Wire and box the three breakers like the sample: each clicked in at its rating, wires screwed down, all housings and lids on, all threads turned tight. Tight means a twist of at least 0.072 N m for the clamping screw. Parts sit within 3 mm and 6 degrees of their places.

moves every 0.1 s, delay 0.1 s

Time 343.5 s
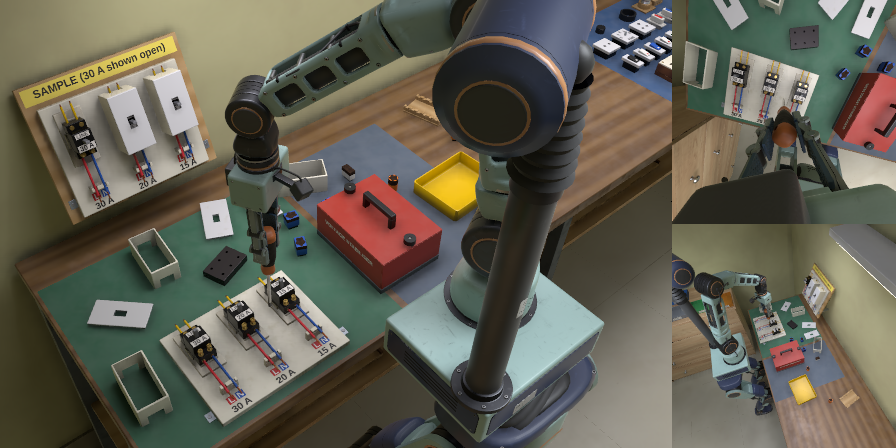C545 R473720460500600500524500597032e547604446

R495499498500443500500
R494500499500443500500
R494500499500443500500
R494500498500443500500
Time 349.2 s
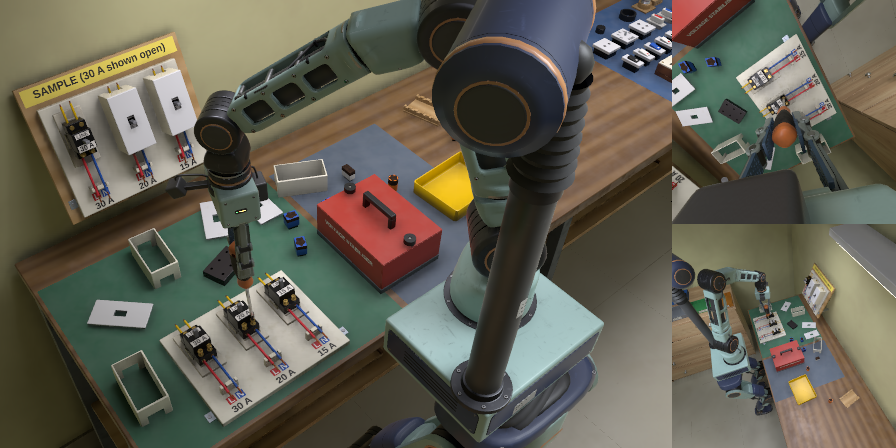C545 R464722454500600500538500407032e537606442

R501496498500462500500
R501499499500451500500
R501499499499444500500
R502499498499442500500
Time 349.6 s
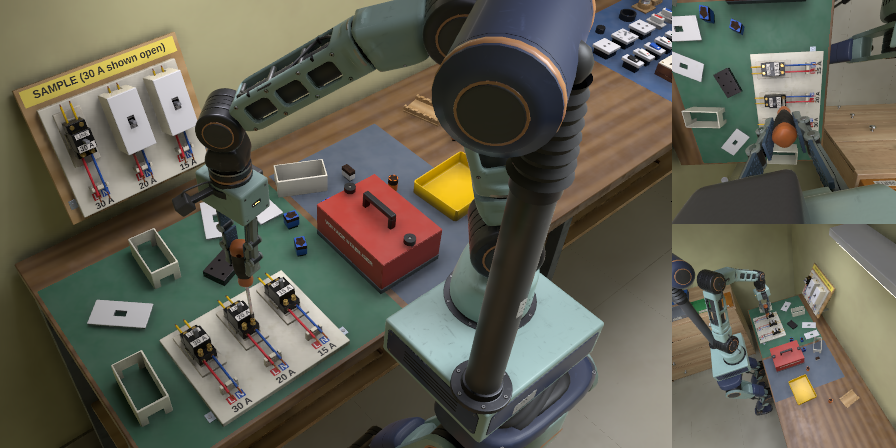C545 R464720453500600500589500455032e539606443

R502500499500442500500
R503501499500441500500
R503500500500440500500
R503500501500440500500
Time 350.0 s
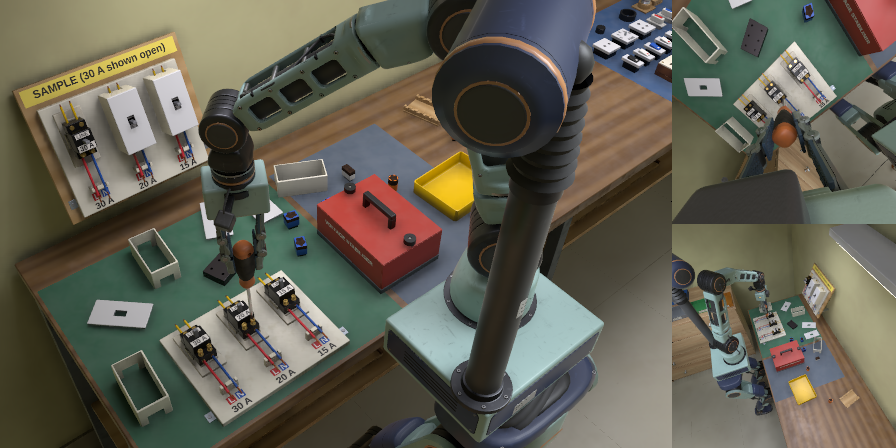C545 R465720453500600500591500541032e540605444

R502500501500442499500
R502500502500441499500
R501500502500441500500
R502500502499440500500
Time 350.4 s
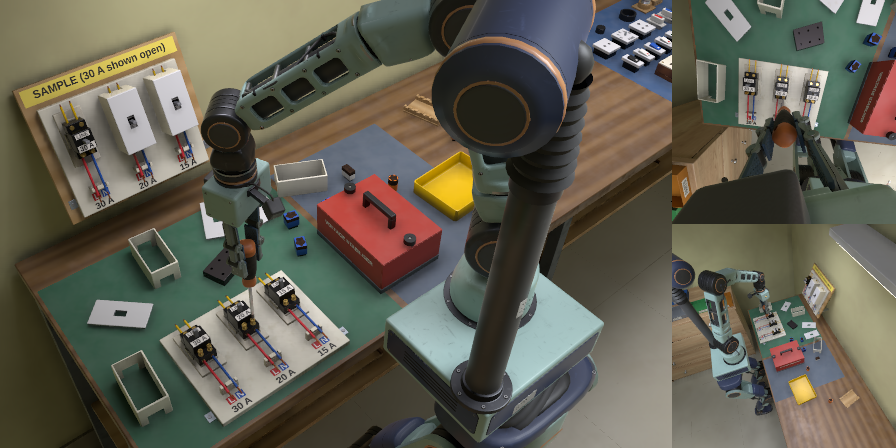C545 R466720453500600500527500596032e541605446

R501499503500441500500
R500500503500441500500
R499500502500441500500e499501501
R498500502500441500500
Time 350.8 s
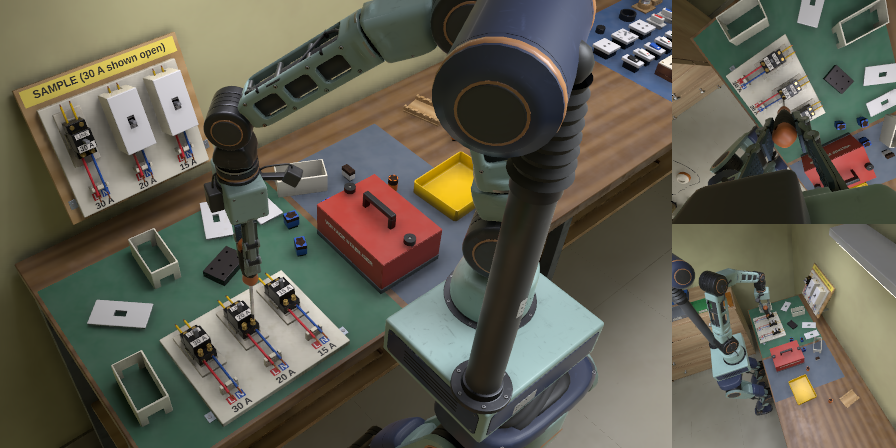C545 R466720455500600500442500582032e541605447

R498500502500442500500
R499500502500441500500
R498500501500440500500
R498500501500440500500
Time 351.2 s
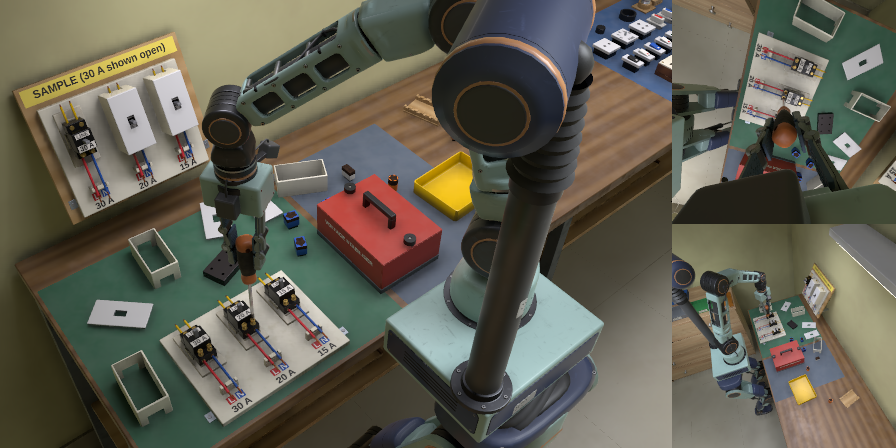C545 R465720455500600500400500508032e541606449

R498500500500445500500
R499500500500465500500
R499500500500487500500
hold
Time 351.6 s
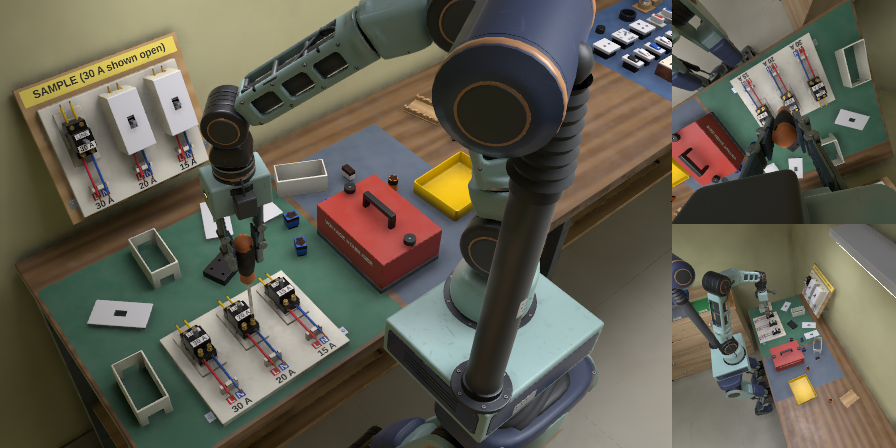C545 R465721455500600500410500457032e540606450

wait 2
R500501500
R499504500
R500505500500503500500
R500505500500508500500
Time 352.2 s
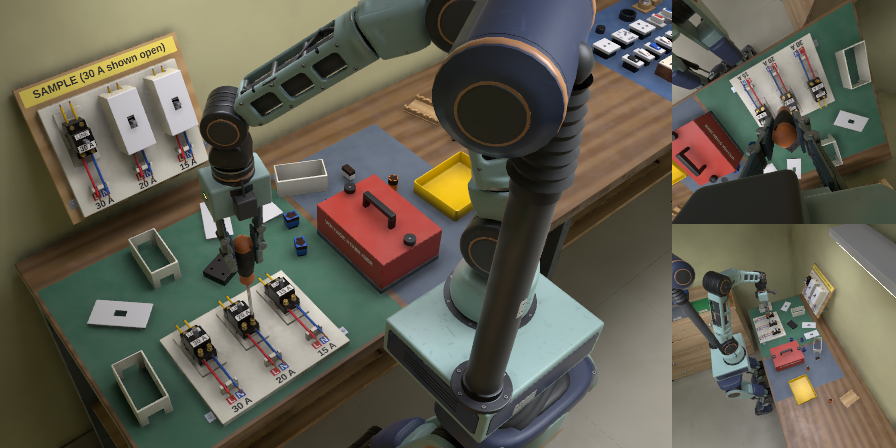C545 R464722455500600500410500457032e539606451

R501503500500523500500
R502503500500540500500
R502503499500552500500
R502503498500557500500
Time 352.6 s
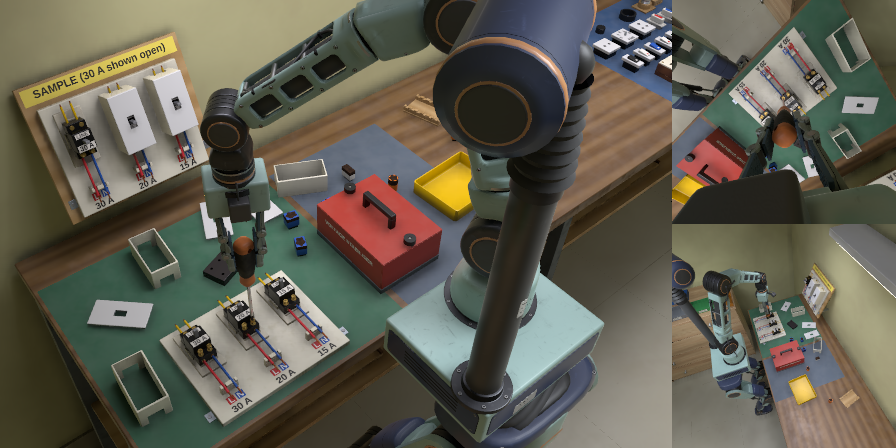C545 R465722455500600500400500498032e540606449

R502503498500559500500
R502503498500560500500
R501503498500560500500
R501503497500560500500
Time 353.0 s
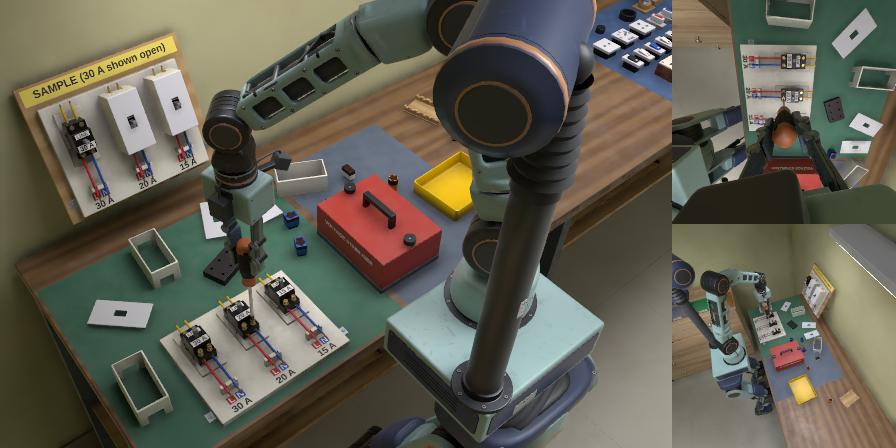C545 R466722455500600501435500576032e540606447

R500503497500559500500
R500503497499559500500
R499503497499560500500
R499503497500559500500
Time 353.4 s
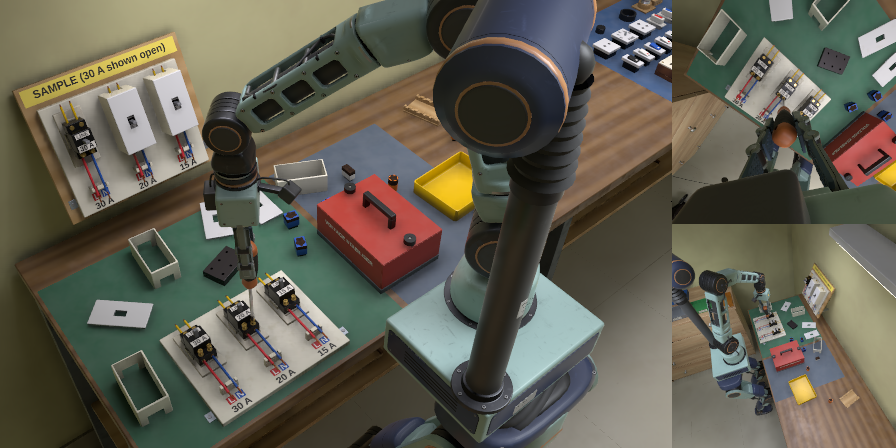C545 R466722454500600500506500600032e540606446

R498503497500559500500
R498503498499559501500
R498503499499560501500
R497503499500560501500
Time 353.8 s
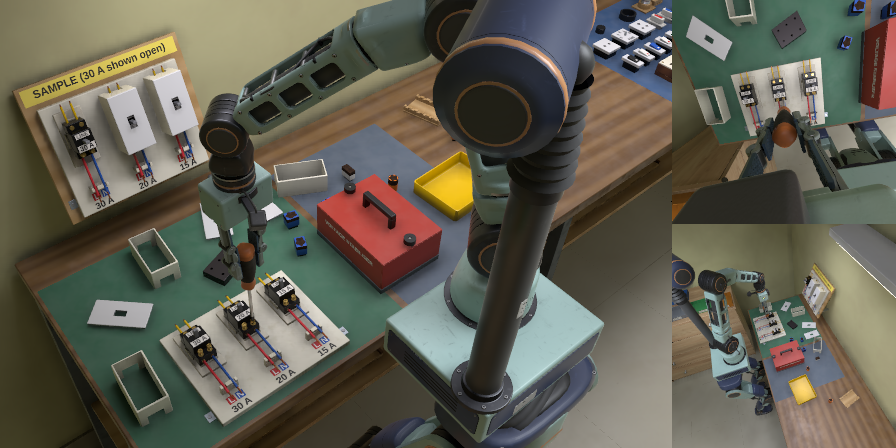C545 R465722453500600500587500550032e539606444

R497503500500559500500
R497503501499559501500
R498503501500560501500
R498503501500560501500
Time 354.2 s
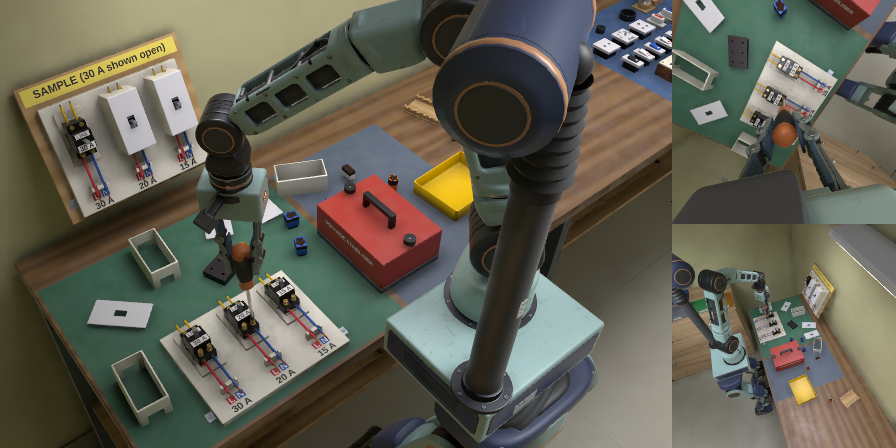C545 R464722453500600500594500465032e538606442

R498503502500559501500e496501493
R498503502500555501500
R499503501500535500500
R499503500500513500500
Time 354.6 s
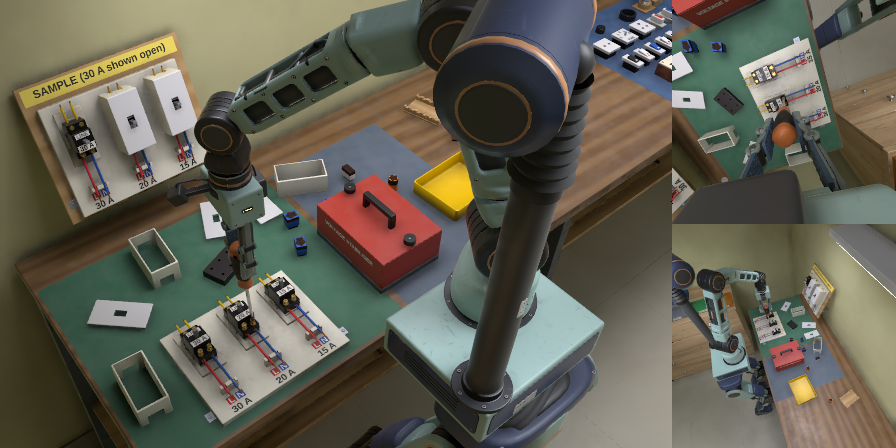C545 R464722454500600500545500411032e537606440

R500503500
hold
R500503500
hold
hold
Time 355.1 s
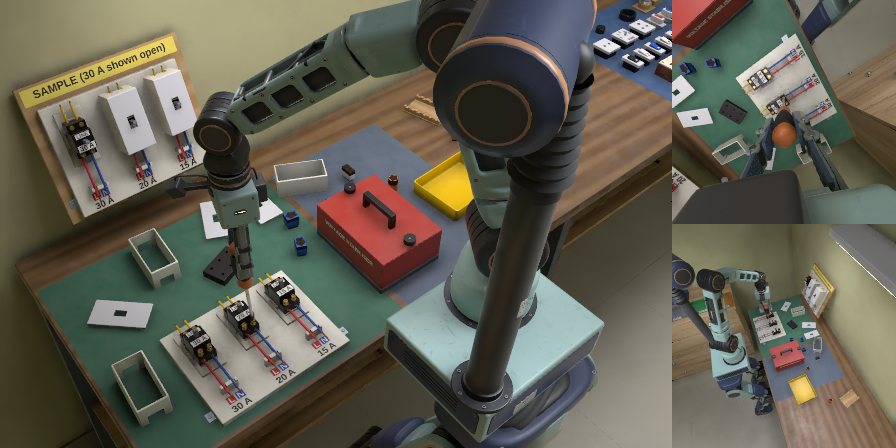C545 R463722454500600500534500406032e537606440

R500499500500496501500
R501495500500490501500
R501494499500476500500
R501496499500462500500
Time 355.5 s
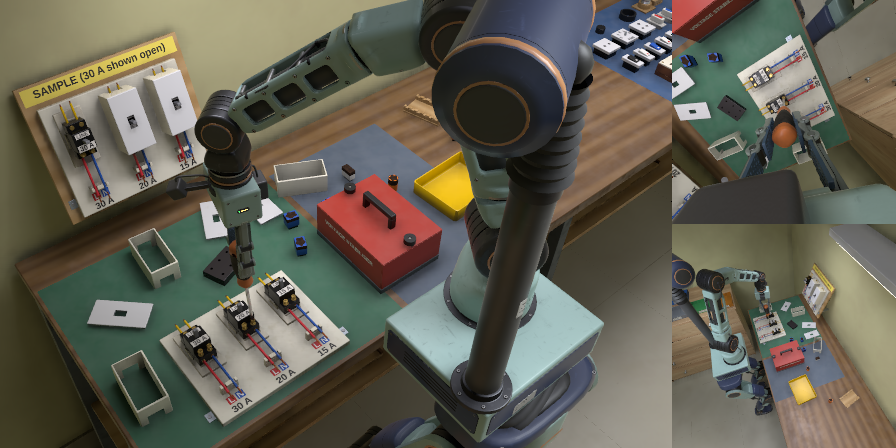C545 R464721454500600500551500414032e538606440

R500498498499450500500
R501499498499445500500
R502500498500442500500
R503500499500441500500
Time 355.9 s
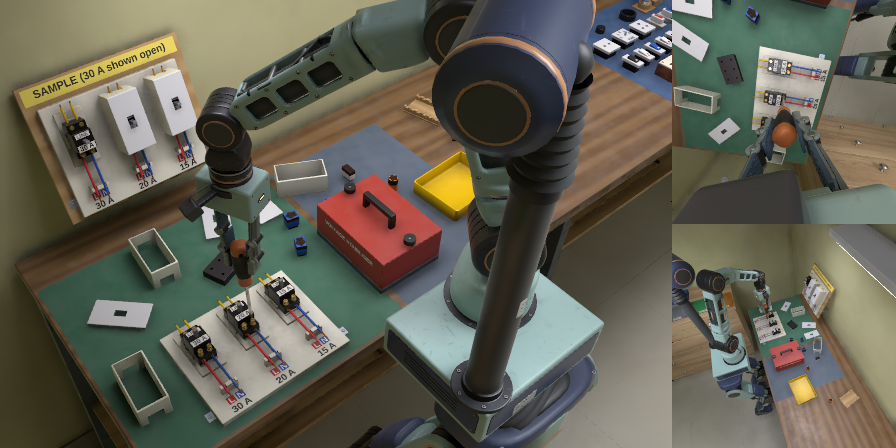C545 R464720453499600500597500476032e539605442

R503500500500441499500
R503500500500441499500
R502500500500442500500
R503500501499442500500
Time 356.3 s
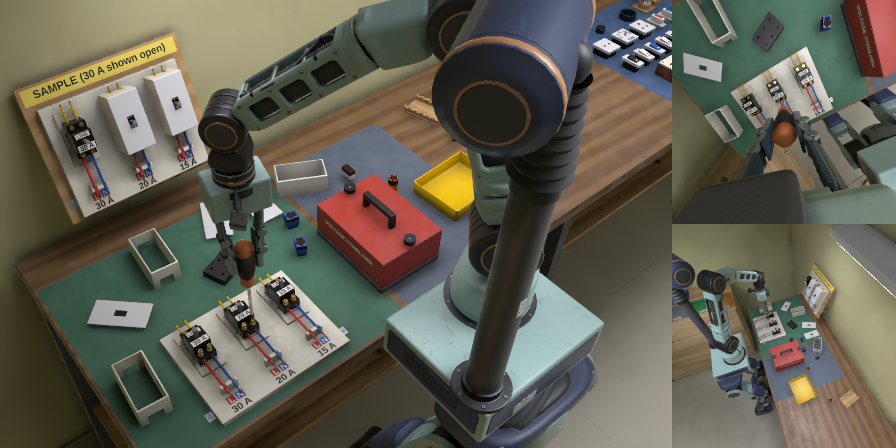C545 R465720453500600500580500559032e540605444

R502500502500440500500
R501500502500441500500
R501500502500441500500
R501500503500442500500
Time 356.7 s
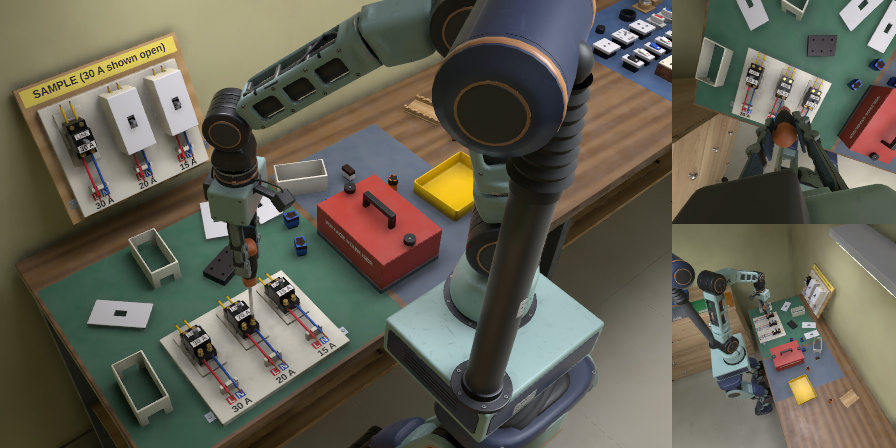C545 R466720454500600500505500600032e541605445

R500500503500441500500
R499500502500441500500
R499500502500440500500
R499500502500441500500
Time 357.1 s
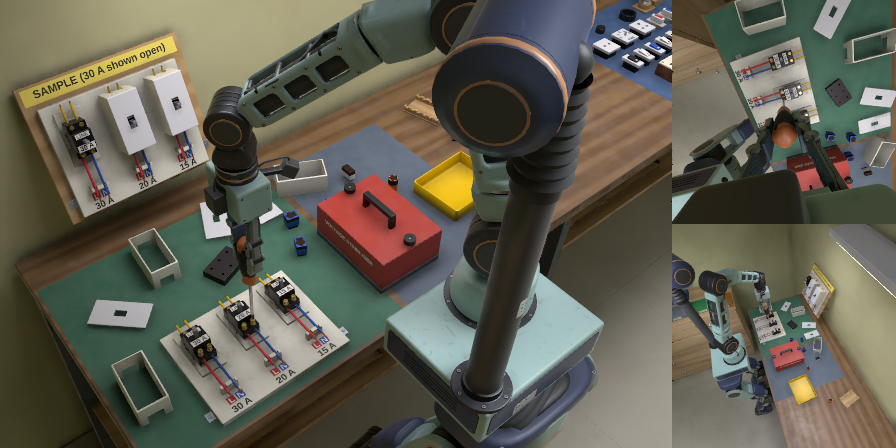C545 R466721455500600500425500567032e541605447

R498500502500442500500
R497500501500441500500
R497500501500440500500
R498500500500445500500
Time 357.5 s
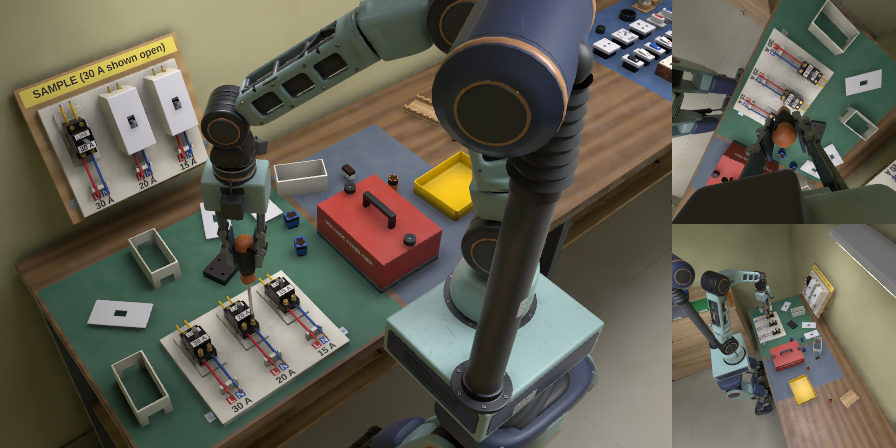C545 R465721455500600500400500496032e540606449

R499500500500465500500
R500500500500487500500
hold
R500499500
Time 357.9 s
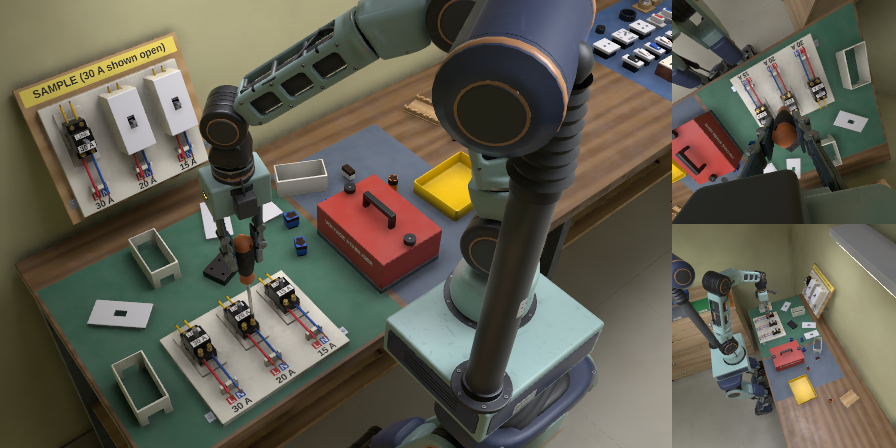C545 R465721455500600500410500455032e540606450

hold
hold
R500500500
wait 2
R500502500
R500504500
R500505500500502500500
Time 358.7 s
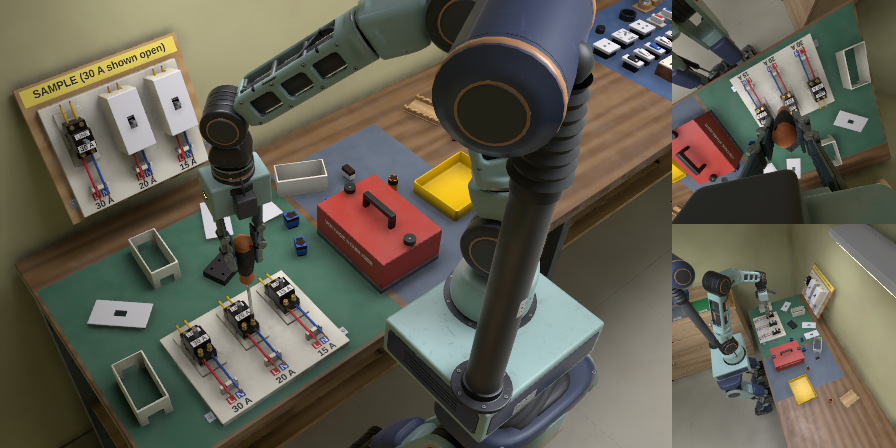C545 R465721455500600500410500456032e540606450

R500505500500508500500
R501503500500524500500
R502503500500540500500
R502503500500551500500
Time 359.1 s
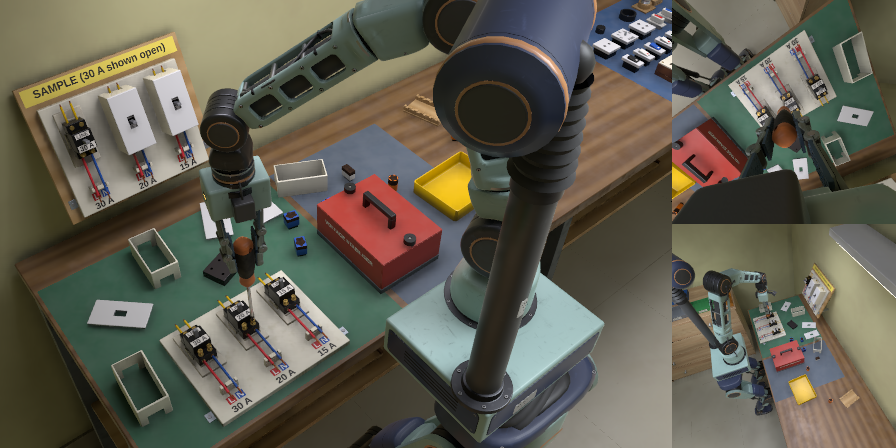C545 R465722455500600500402500479032e539606450

R503503499500557500500
R502503498500559500500
R502503498500560500500
R501503497500560499500
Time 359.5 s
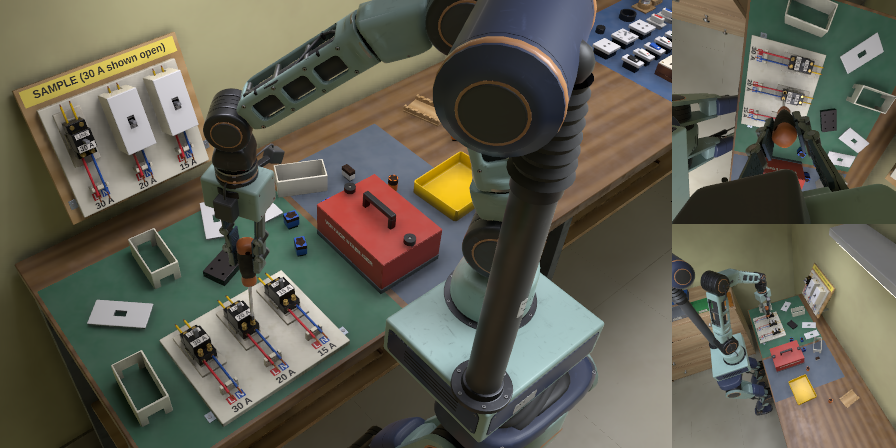C545 R466722455500600500419500558032e540606448

R501503497500559500500
R501503497500559500500
R500503497500560500500
R499503497500559500500
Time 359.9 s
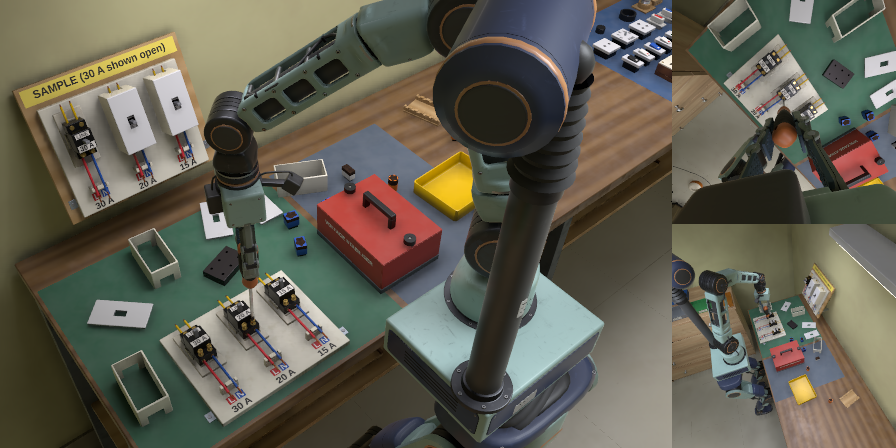C545 R466722454500600500494500600032e540605446

R499503498500560500500
R498503498500559500500
R498503499500560500500
R498503499500559500500
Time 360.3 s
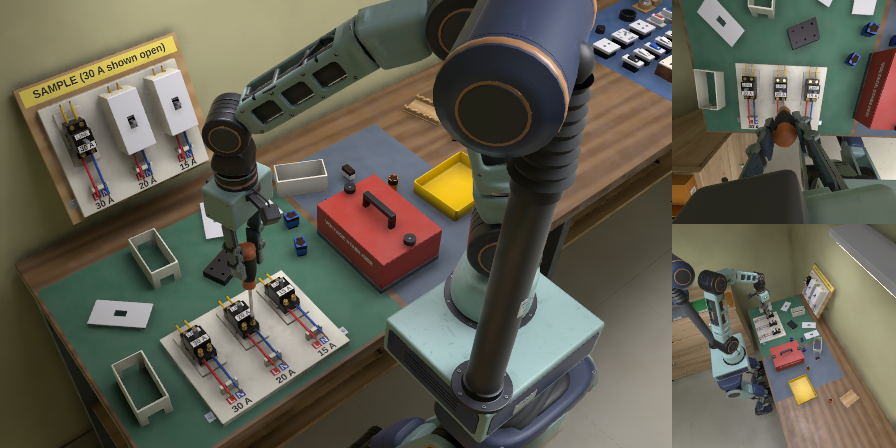C545 R465722453500600500573500569032e539606444

R498503499500560500500
R497503500500560500500
R497503500500559500500
R498503501500559501500
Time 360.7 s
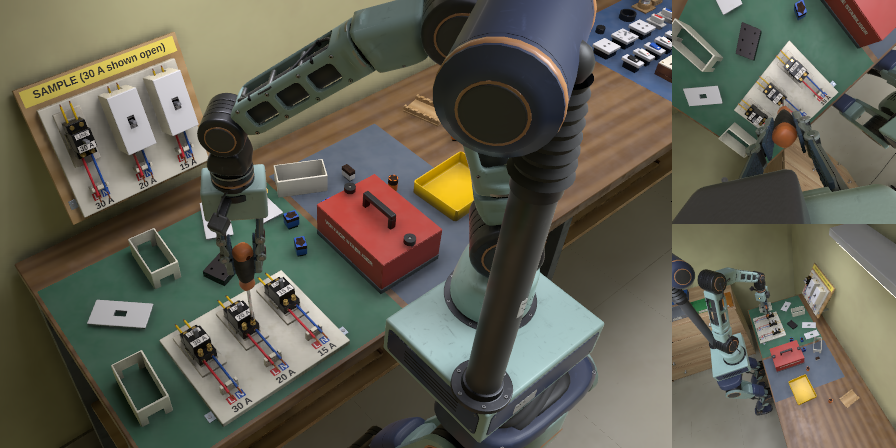C545 R464722453500600500599500488032e538606443

R498503501500560501500
R498503502500560500500
R498503502500556500500
R500503501500535500500
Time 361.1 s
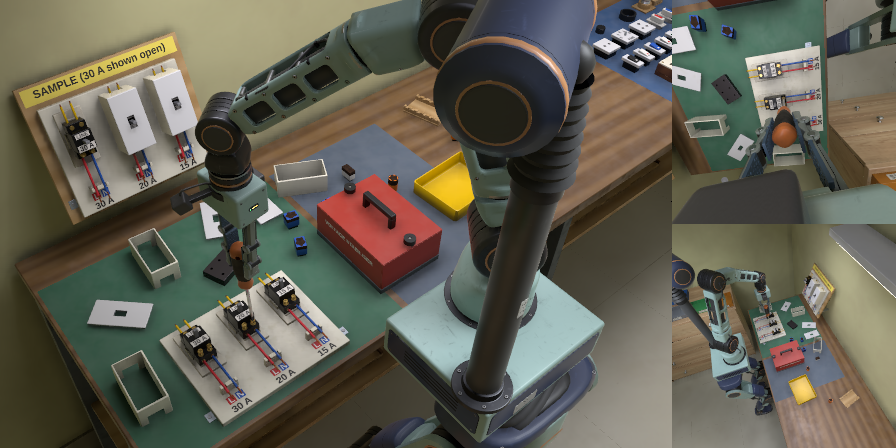C545 R463722454500600500554499416032e537606441

R500503500
R500503500500502500500
hold
hold
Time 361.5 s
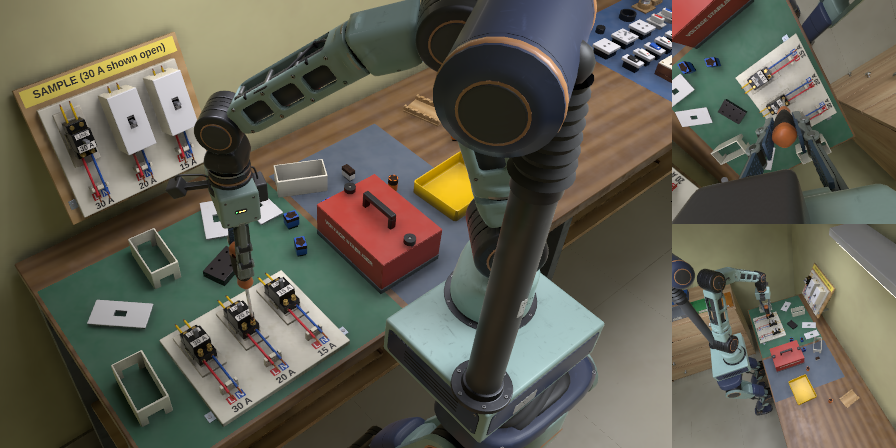C545 R463722454500600500535500406032e537606441

R500499500500496500500
R500495499500490500500
R500494498500476500500
R501496498500461500500
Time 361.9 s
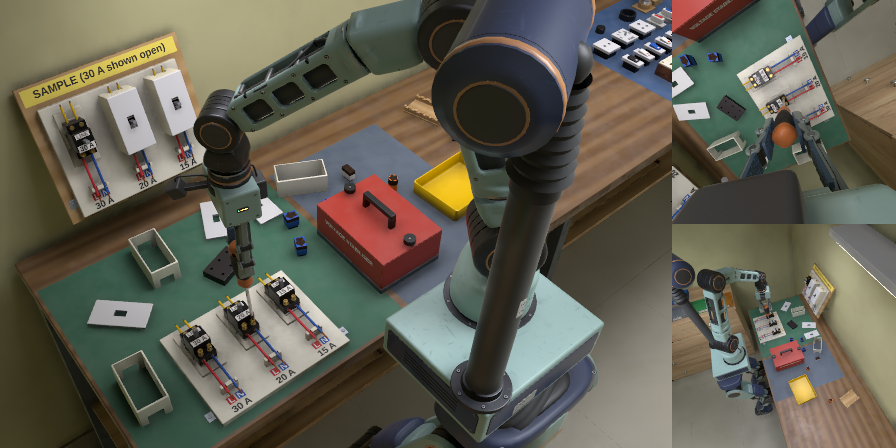C545 R464721454500600500551500414032e538606441

R501499498500450500500
R502500498500445500500
R502500499499442500500
R502500499499442500500
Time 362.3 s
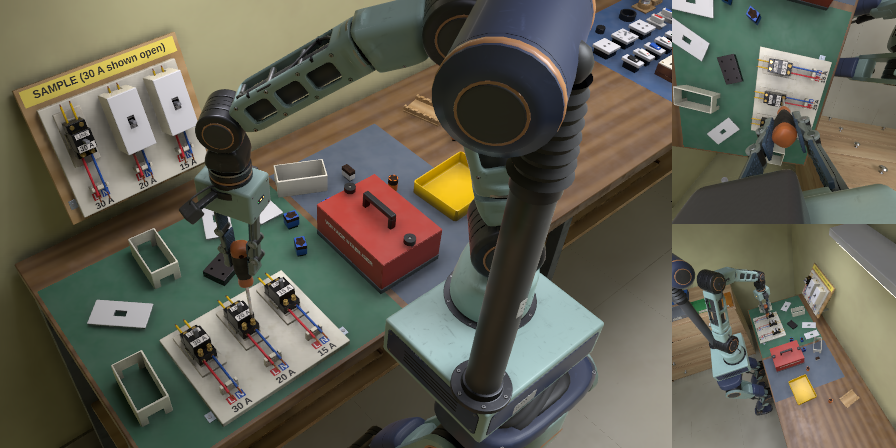C545 R464721453500600500594500467032e539606442

R503500500500441500500
R503500500500440500500
R503500500500441500500
R502500501500441500500
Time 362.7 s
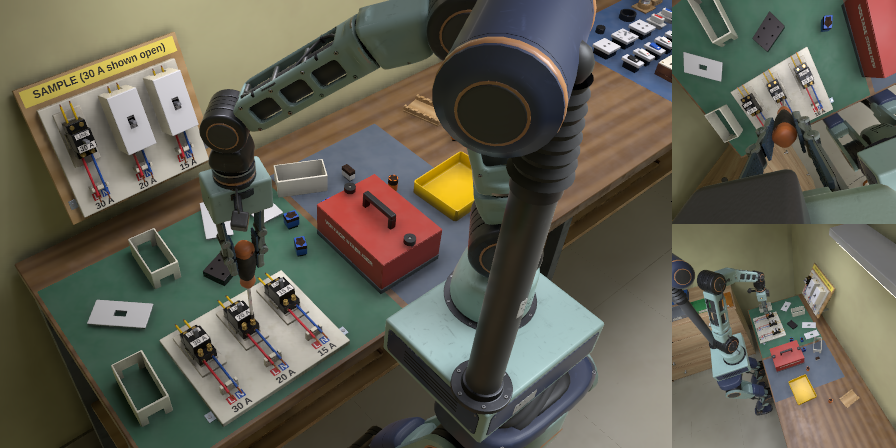C545 R465721453500600500586500551032e540605444

R502499502500441500500
R501499502500441499500
R501500502500441499500
R500500503500441500500
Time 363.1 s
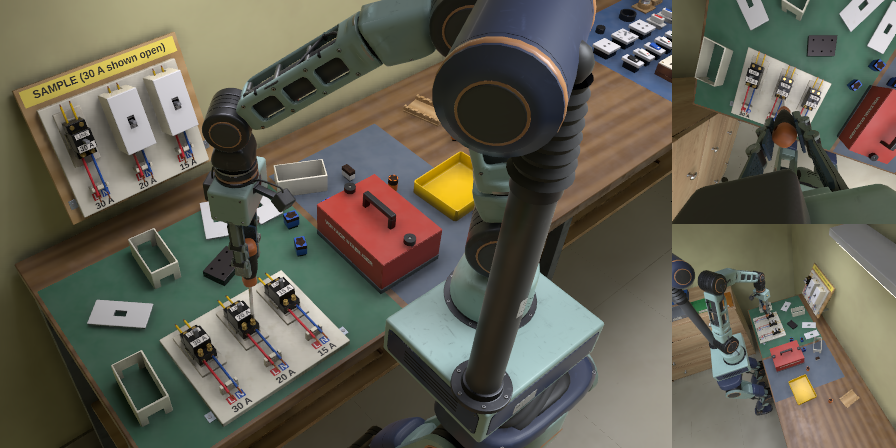C545 R466721454500600500515500599032e541605445

R500500503499441500500
R500500502500442500500
R499500502500440500500
R498500502500440500500e498501501
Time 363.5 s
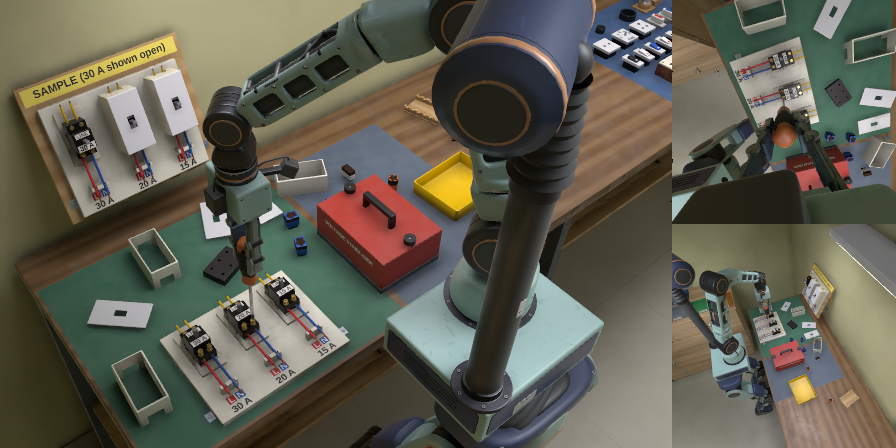C545 R466721455500600500425500566032e541605448

R498500502500442500500
R498500501500442500500
R498500501500441500500
R498500500500444500500
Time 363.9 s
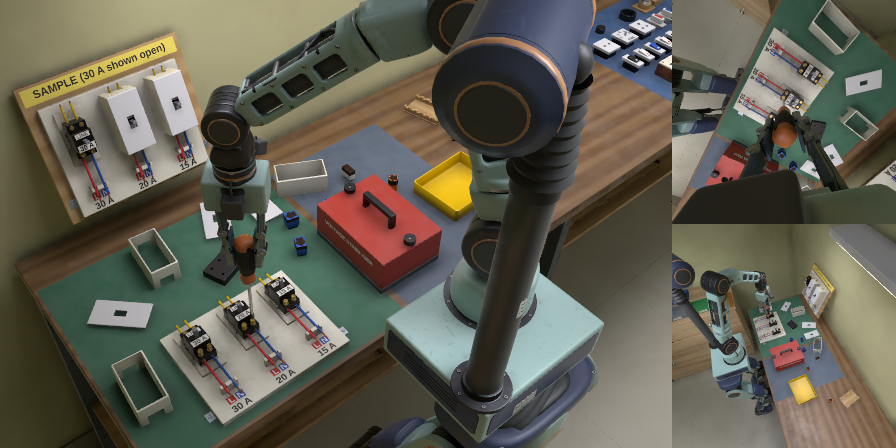C545 R465721456500600500401500484032e540606449

R499500500500465500500
hold
hold
R500500499500500500500
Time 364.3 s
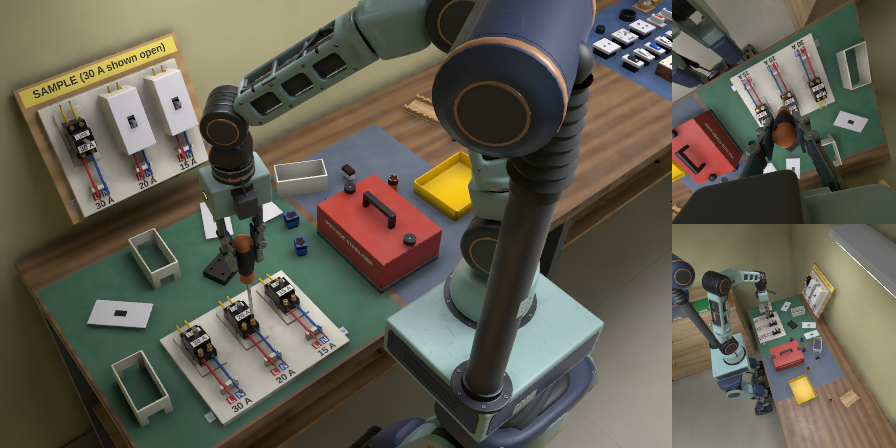C545 R465721456500600500411500455032e540606450

hold
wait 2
R499502500
R499504500
R500505500500502500500
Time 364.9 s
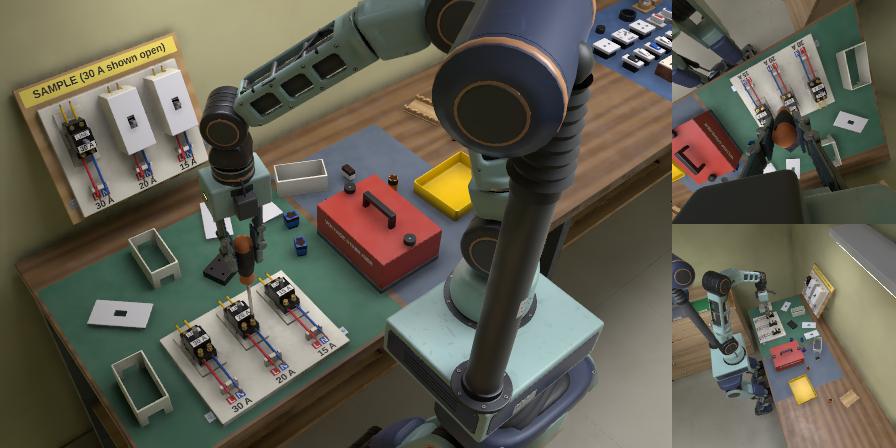C545 R464722455500600500411500455032e539606450

R501505500500508500500
R501503500500524500500
R502503500500540500500
R502503499500551500500
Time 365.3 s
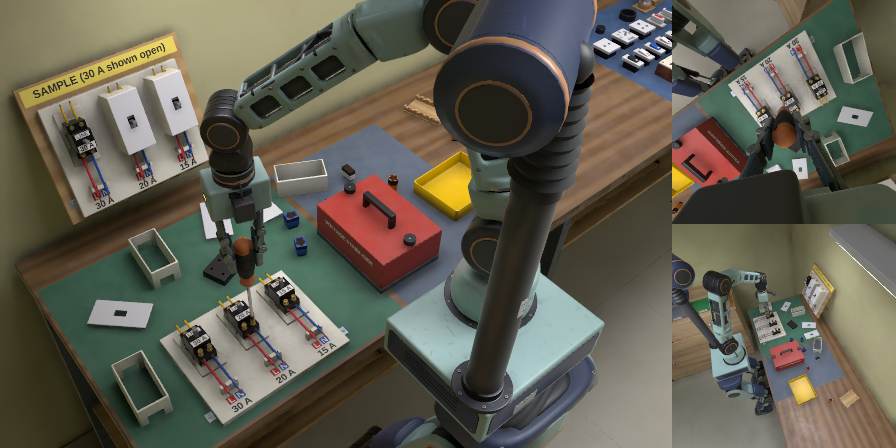C545 R465722455500600500403500478032e539606449

R503503499500558500500
R502503498500560500500
R502503498500559500500
R501503498500560500500
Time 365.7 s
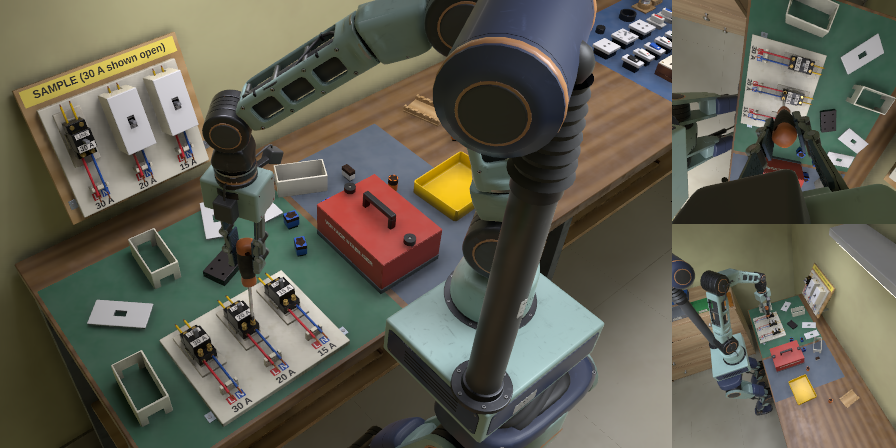C545 R466722455500600501418500558032e540606447

R501503498499560500500
R500503497499560500500
R500503497500559500500
R499503497500559500500
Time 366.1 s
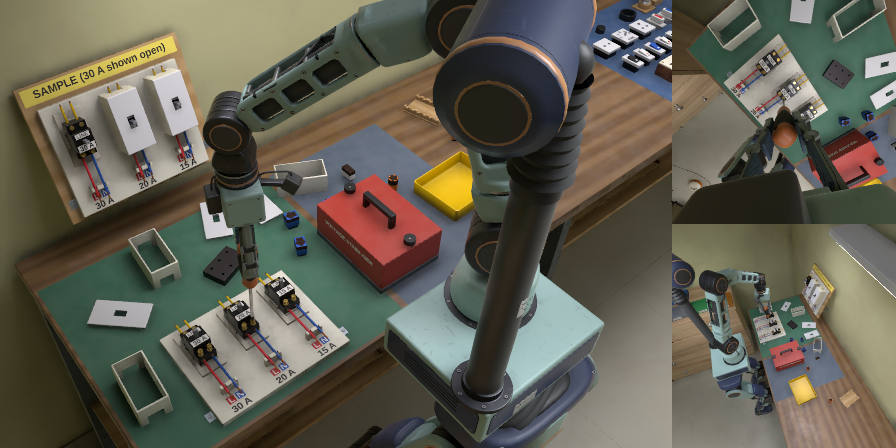C545 R466722454500600500493500600032e540606445

R499503497499560500500
R498503498499560501500
R498503498500560501500
R497503498500561500500
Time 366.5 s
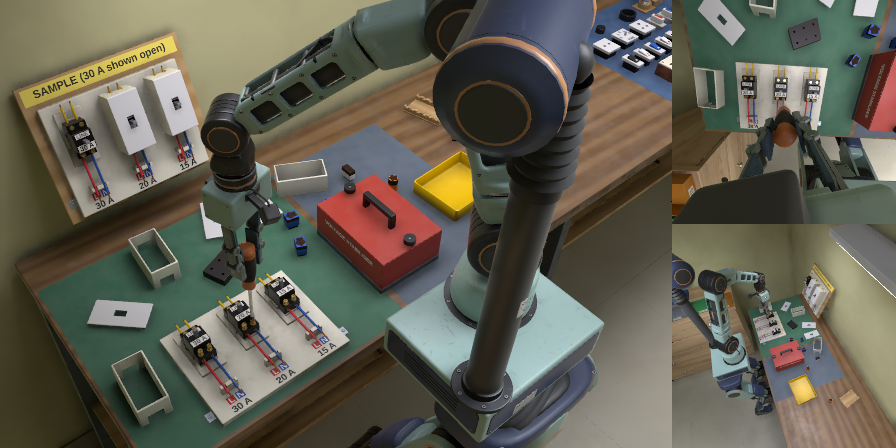C545 R465722453500600500572500570032e539606444

R497503499499560500500
R497503500499560501500
R498503500500560501500
R498503501500559501500
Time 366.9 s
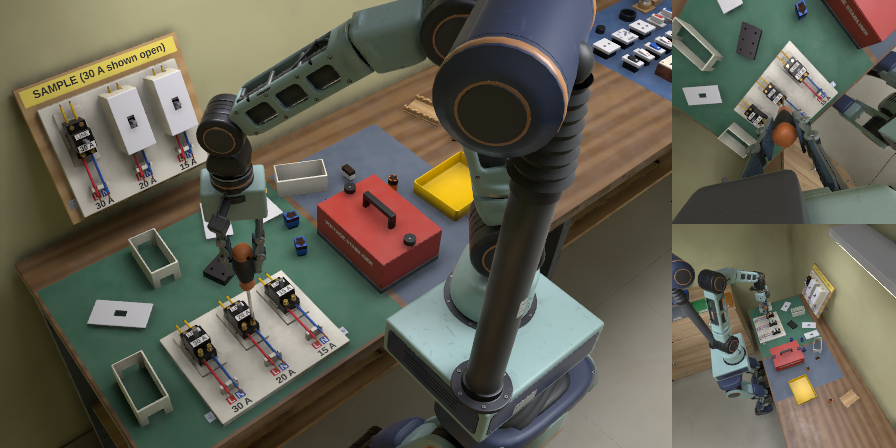C545 R464722453500600500600500499032e538606443

R498503501500560501500
R498503502500559501500
R498503502500555500500
R499503502500535500500
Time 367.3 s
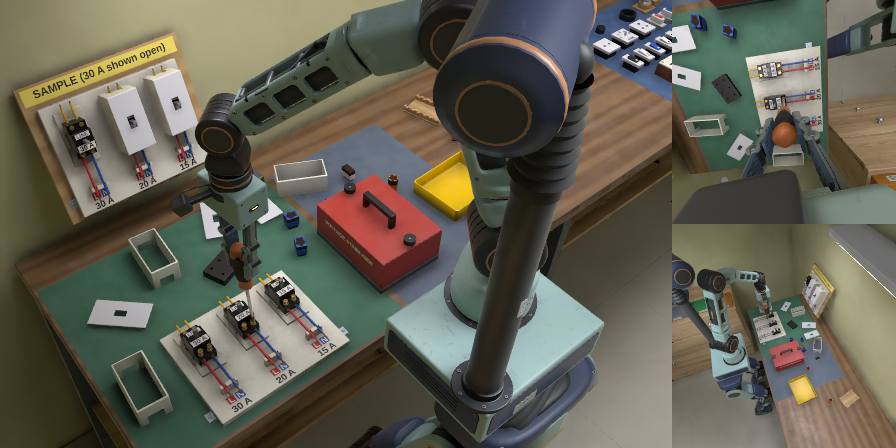C545 R464722453500600500563500422032e537606441

R500503501500514501500
R500503500
hold
hold
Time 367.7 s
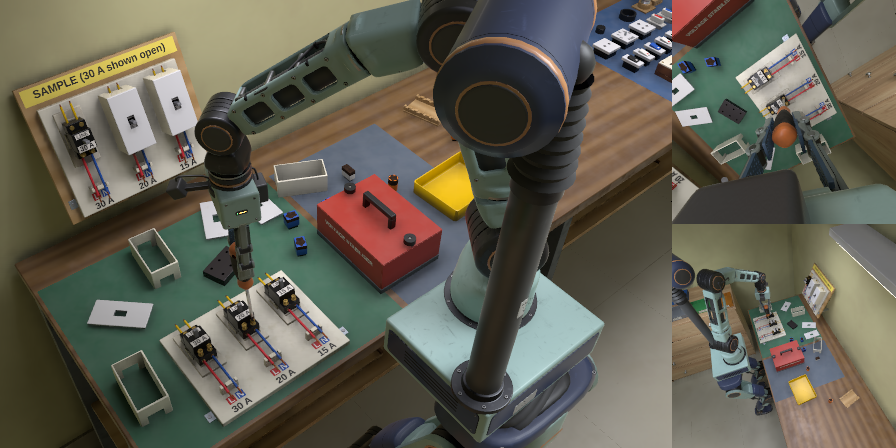C545 R464722454500600500536500407032e537606440

R500499500500496500500
R500495500500490500500
R500494500500476500500
R501496499499462500500
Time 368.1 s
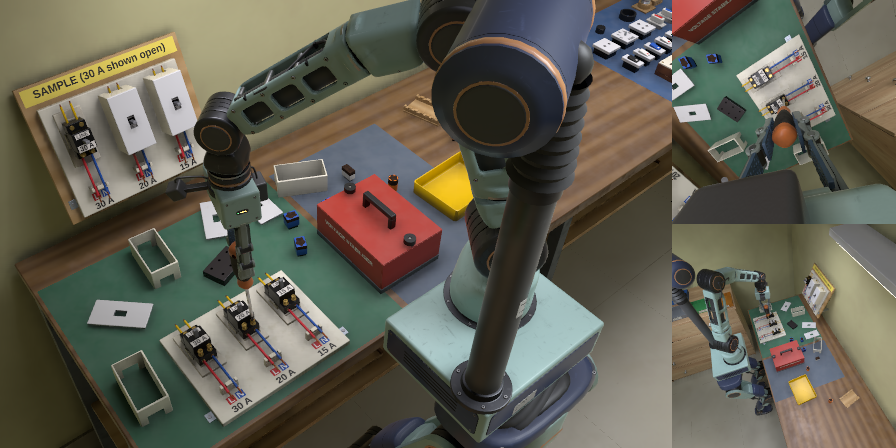C545 R464722454500600500542500409032e537606441

R501499498499451500500
R502499498500444500500
R502500498500441500500
R502500499500441500500
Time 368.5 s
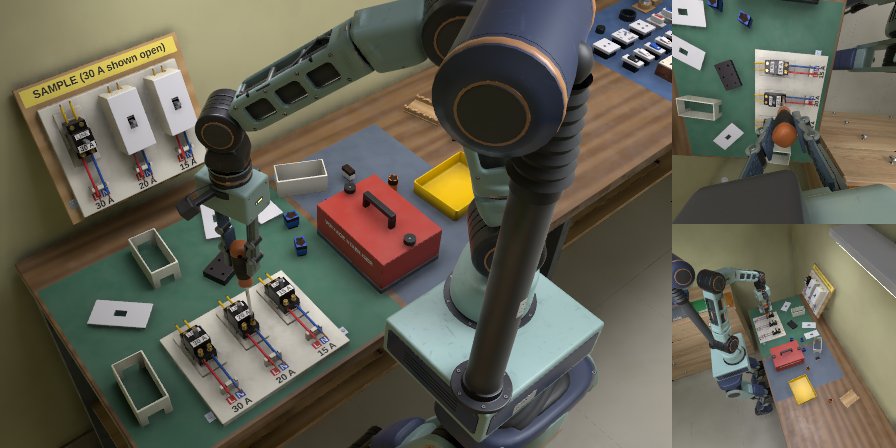C545 R464721453500600500590500457032e539606442

R502500500499442500500
R503500500499441500500
R503500501500441500500
R502500501500441500500
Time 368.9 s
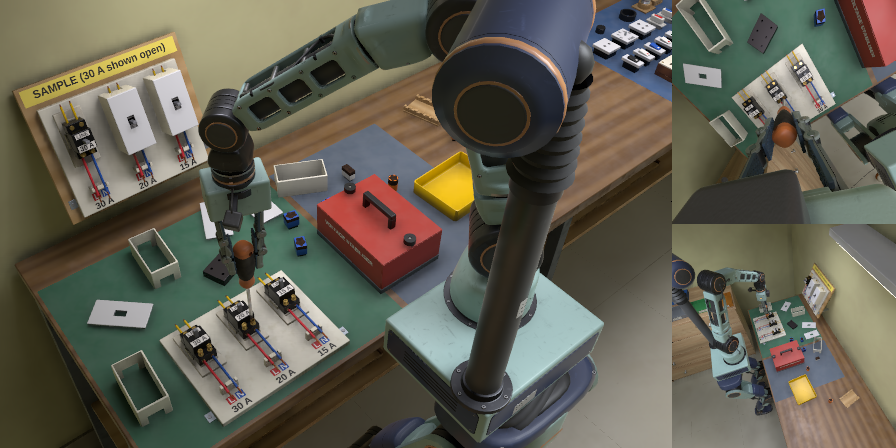C545 R465721453500600499586501552032e540605444

R502500502500441500500
R502500502500442500500
R501500502500441500500
R500500502500440500500
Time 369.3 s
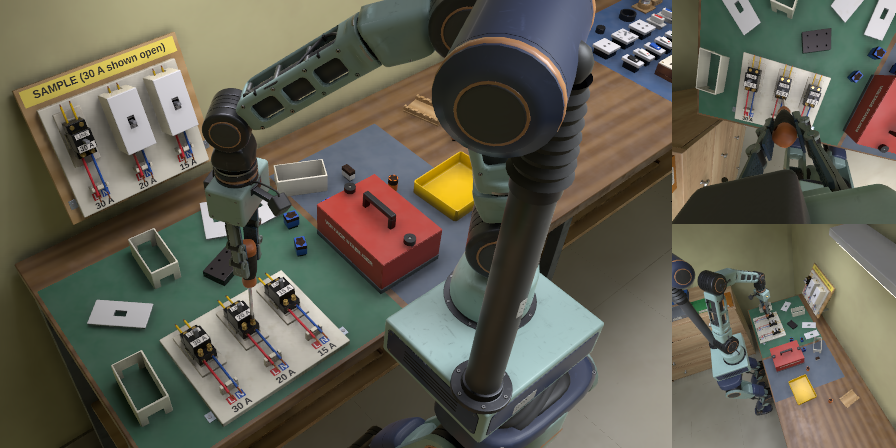C545 R466721454500600500526500597032e541605445

R500500503500441500500
R499499503500441500500
R499500503500441500500
R499500502500441500500
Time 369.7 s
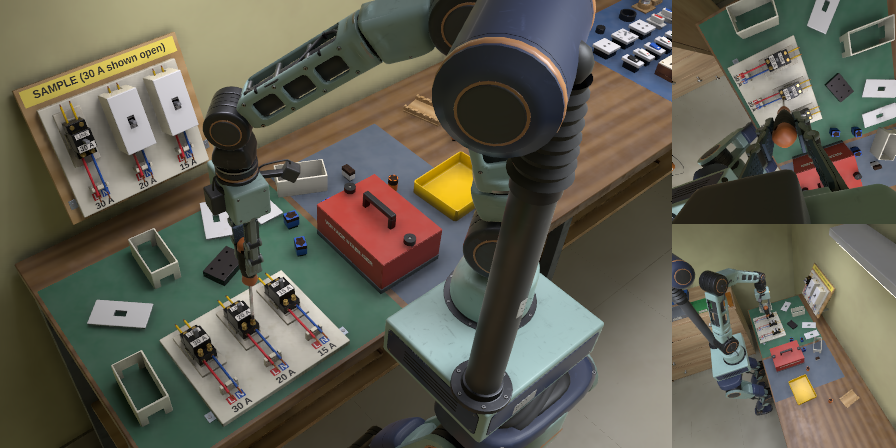C545 R466721455500600500433500574032e541605448

R498500501500440500500e498500501
R498500501500441500500
R498500500500442500500
R498500501500445500500
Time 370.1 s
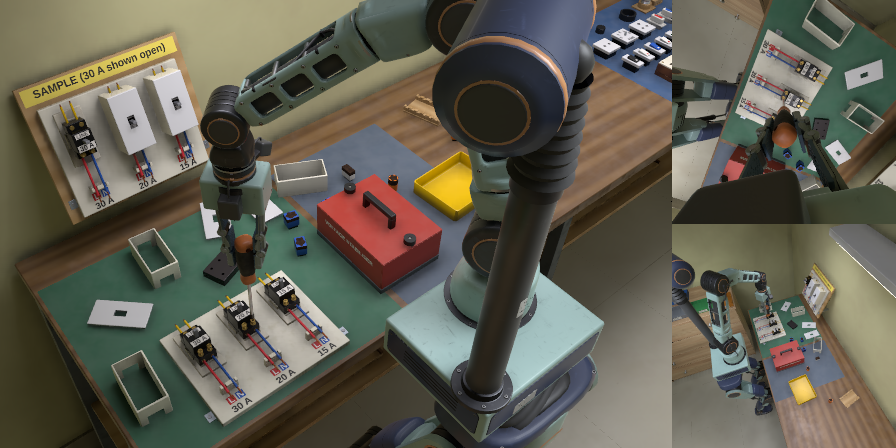C545 R465721455500600500400500495032e540606449

R498500500500465500500
hold
hold
R500499500500500500500
